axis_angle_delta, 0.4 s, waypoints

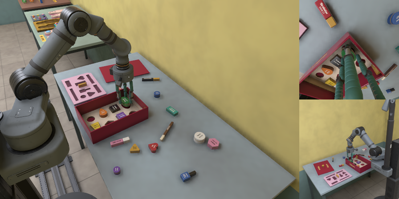R 503 196 51, -1 0 -100, 100 5 -1, 48. Base. Camera 152 -615 755, 41 66 -63, 85 -53 0

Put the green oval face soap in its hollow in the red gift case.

position: 0.0 -0.2 -0.5; gripper: 4.3
base: 0.0 0.0 0.0
